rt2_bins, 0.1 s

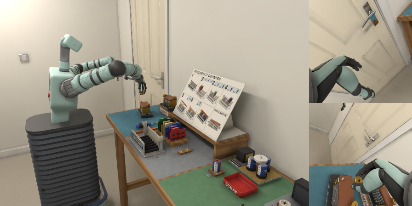R 548 -119 163, 0 0 -100, 79 61 0, 17, tips 13 23 105, 18 52 105, 3 54 105. L 562 417 147, 0 0 -100, -100 0 0, 66, tips 13 0 104, 18 -78 105, 3 -79 106. Base. Camera -36 -1653 658, 38 86 -33, 91 -41 -2

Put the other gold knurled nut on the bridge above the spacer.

0 128 128 128 128 128 128 247 128 128 128 128 128 128 128 128 128 128 128 128 128 128 128 47 128 128 128 128 128 128 128 128 128 129 134 128
